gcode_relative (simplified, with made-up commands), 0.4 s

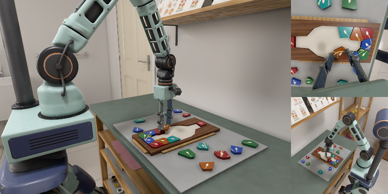R 446 34 70, 0 0 -100, -95 -31 0, 50. Base. Camera -7 -606 419, 46 84 -27, 87 -49 -3

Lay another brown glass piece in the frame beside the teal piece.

G91 G1 X-14.6 Y-32.3 Z-7.0 A-0.1 B0.1 C-20.4 S43.6
